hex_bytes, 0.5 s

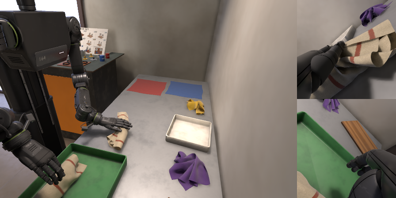R -296 441 340, -5 100 1, 97 5 -25, 81, tips 13 -11 103, 17 89 104, 4 90 105, -11 90 102, -24 88 86. L -149 582 676, 42 91 -2, -91 42 3, 24, tips 47 -88 62, 23 -120 81, 4 -129 86, -15 -121 82, -33 -103 71. Base. Camera 1383, 1 48 88, 100 -3 0

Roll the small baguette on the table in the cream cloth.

8008008008008008000008008008008008008008008008008008008008008008007F471C88077E7F6808B107FB7FD80E800800800800800800800800800800800800800800800
